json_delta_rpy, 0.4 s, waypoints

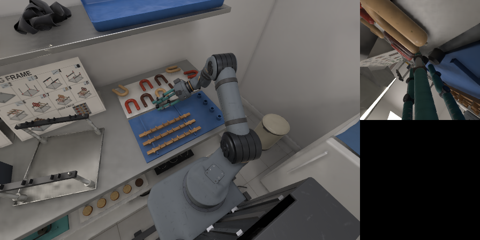R 568 -43 35, 27 84 -47, -15 -45 -88, 42. Base. Camera 4 132 667, 51 -30 -81, -50 -87 0

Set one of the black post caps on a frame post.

{"arm": {"position": {"x": 0.1, "y": 0.2, "z": 0.0}, "rotation": {"roll": -0.1, "pitch": 0.0, "yaw": 0.0}, "grip": 0.12}, "base": {"forward": 0.0, "left": 0.1, "turn_left": 0.0}}
